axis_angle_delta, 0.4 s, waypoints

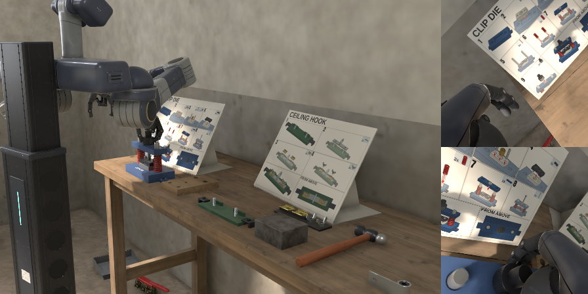R 412 111 144, -1 -1 -100, 76 -65 0, 35, tips 16 21 124, 24 71 126, 6 71 125, -10 42 56, -22 41 51. L 448 449 203, 0 0 -100, -91 42 0, 70, tips 15 -4 125, 24 -89 126, 7 -89 126, -10 -40 66, -22 -39 59. Base. Camera -814 -1274 526, 75 63 -22, 64 -77 0

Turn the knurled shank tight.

right position: 0.0 0.0 0.1; rotation: -0.04 0.02 1.00 3.6; gripper: 3.6; thumb: 0.0 -0.2 0.0; index: 0.0 0.2 0.0; middle: 0.0 0.2 0.0; ring: 0.0 -0.1 0.0; little: 0.0 0.0 0.0
left position: 0.0 0.0 0.0; gripper: 7.1; thumb: 0.0 0.0 0.0; index: 0.0 -0.1 0.0; middle: 0.0 0.0 0.0; ring: 0.0 0.0 0.0; little: 0.1 0.0 -0.1
base: 0.0 0.0 0.0
